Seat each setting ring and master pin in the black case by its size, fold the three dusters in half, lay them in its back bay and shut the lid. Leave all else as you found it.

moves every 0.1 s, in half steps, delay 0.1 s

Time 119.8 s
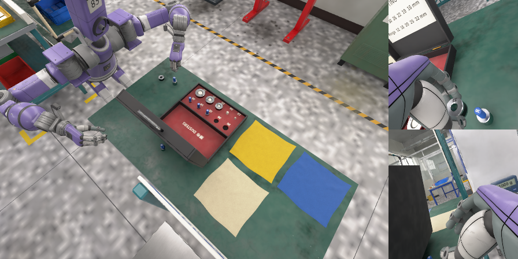C564 R403676337587538531540479411029t515525624i523569626m506569625r490540566e283675374 L474695449500600500521500598022t516473624i524435626m506435625r490457555e470672540

R522438498601502450500e515506483
R518438487609502451500
R514440473617500449500
R510446462621500449500
R506460450621500451500
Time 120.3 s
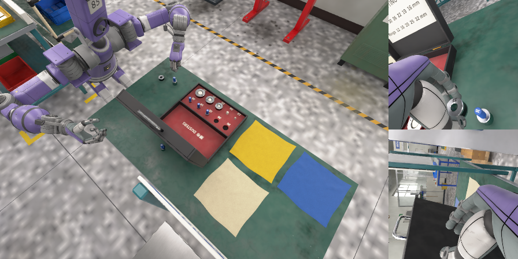C564 R408656333587460528547550427029t515525624i523569626m506569625r490540566e288676370 L474695449500600500521500598022t516473624i524435626m506435625r490457555e471672540

R504474442629500449500
R503488437632500451500
R504506438630500453500
R504522440632500453500e520494486
R507534448630502453500e520492486
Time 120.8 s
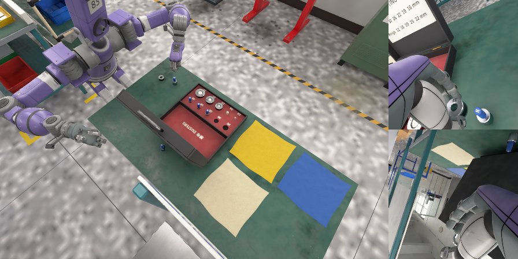C564 R408652312556438445580559514029t515525624i523569626m506569625r490540566e295675365 L474695449500600500521500598022t516473624i524435626m506435625r490457555e470672540

R509546458628502455500
R513558469626504456500
R515560481621506459500 Lt500483495
R517562495615508462500
R519558505612508464500
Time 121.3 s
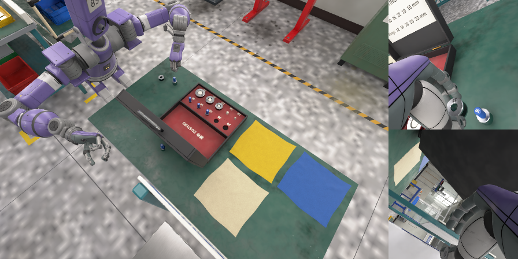C564 R411668304540505409591491540029t515525624i523569626m506569625r490540566e299675362 L474696449500600500521500598022t515473624i524435626m506435625r490457555e470672541

R519556515606510469500
R520550523599512473500
R519544527591514476500
R518536531584514479500
R516530532576512483500
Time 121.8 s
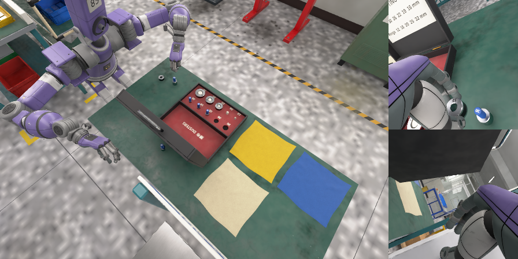C564 R416685310542570442584446496029t515525624i523569626m506569625r490540566e304676359 L474695449500600500521500598022t515473624i524435626m506435625r490457555e470672541

R514524532568512484500
R513520528559512488500e505484495
R510514525549510491500 Lt503483495
R508508521539508493500
R507510517530506497500
